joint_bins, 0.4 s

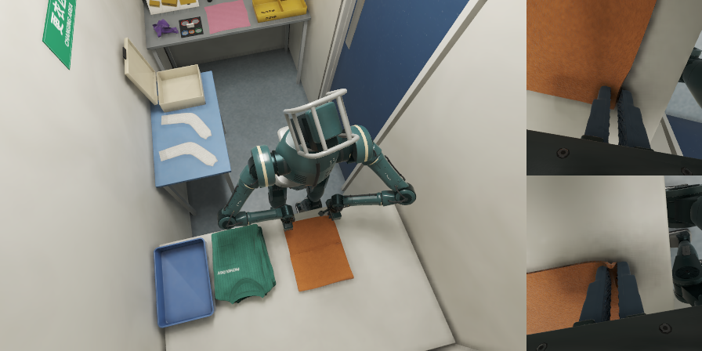R joints 35 43 -93 126 -152 83 -1, 228 -134 15, 10 -1 -100, -100 1 -10, 9. L joints 64 36 -124 125 36 -69 18, 230 130 15, 8 -1 -100, -100 0 -8, 10. Torso joints 499. Base. Camera 533 -288 1505, -39 6 -92, 22 97 -3

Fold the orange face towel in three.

128 128 128 128 127 129 129 16 128 128 128 128 128 128 128 15 128 128 128 128
